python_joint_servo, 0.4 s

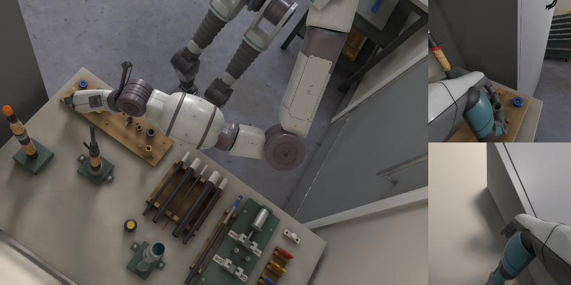R joints 90 62 -21 137 -121 78 -72, 585 -191 1483, 54 72 -43, 84 -48 25, 119, tips 21 -14 152, 30 130 154, 6 130 155. L joints 62 28 -73 104 37 -46 48, 578 -150 749, -19 -35 -92, -85 53 -3, 11, tips 24 -36 133, 26 -79 135, 9 -54 80. Torso joints 486. Camera 930 294 1957, -41 -4 -91, -62 74 25
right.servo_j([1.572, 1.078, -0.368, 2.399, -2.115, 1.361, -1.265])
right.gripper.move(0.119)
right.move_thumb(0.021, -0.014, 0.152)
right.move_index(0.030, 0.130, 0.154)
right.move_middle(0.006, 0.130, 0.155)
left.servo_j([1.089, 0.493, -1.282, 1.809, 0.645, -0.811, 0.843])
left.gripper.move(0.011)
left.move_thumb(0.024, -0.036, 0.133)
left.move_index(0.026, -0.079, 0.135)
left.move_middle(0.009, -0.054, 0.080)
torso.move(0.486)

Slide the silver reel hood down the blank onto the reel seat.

right.servo_j([1.573, 1.078, -0.368, 2.399, -2.115, 1.362, -1.264])
left.servo_j([1.097, 0.499, -1.271, 1.834, 0.649, -0.837, 0.854])
left.gripper.move(0.000)
left.move_thumb(0.024, -0.042, 0.131)
left.move_index(0.027, -0.074, 0.133)
left.move_middle(0.009, -0.055, 0.079)
